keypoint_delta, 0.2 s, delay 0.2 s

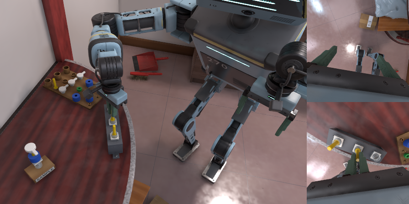R -96 682 623, 0 100 1, -74 -1 67, 9. L 350 507 465, 0 100 0, -77 0 63, 110. Base. Camera 805, 6 70 71, 100 -9 0

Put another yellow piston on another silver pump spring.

R500518500497499503504499497 L500500500 B500500500
